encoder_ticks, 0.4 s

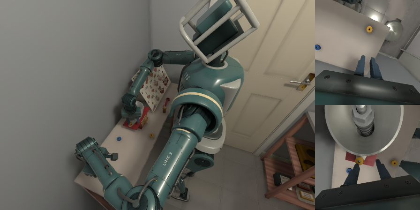R joints 89 -9 -115 76 92 -71 148, 410 89 108, 5 -10 -99, -89 -46 0, 48. L joints 46 81 -59 105 81 -81 32, 381 430 152, -1 0 -100, -15 99 0, 16. Torso joints 459. Base. Camera 44 593 839, 26 -67 -69, -93 -37 0
3056,1943,737,2910,3089,1243,3735,48,2573,2965,1380,3248,2967,1132,2416,16,459,0,0,2048

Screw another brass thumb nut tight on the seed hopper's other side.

3075,1967,722,3021,3071,1295,3619,50,2574,2965,1382,3248,2968,1129,2416,16,457,0,0,2048
